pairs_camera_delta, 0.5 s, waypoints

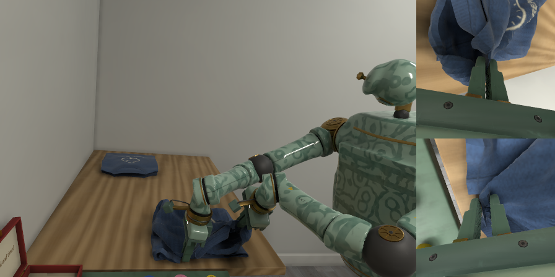R -63 327 905, -28 91 31, -17 -37 92, 14. L 98 249 955, -34 59 73, -7 -79 61, 4. Base. Camera 1319, 11 -98 -19

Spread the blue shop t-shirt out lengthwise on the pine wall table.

R: position x=+0 y=-2 z=+1 grip=-6 | L: position x=+0 y=+0 z=+0 rotation rx=+0.0 ry=+0.0 rz=+0.1 grip=-3 | base forward=+0 left=+0 turn_left=+0.0
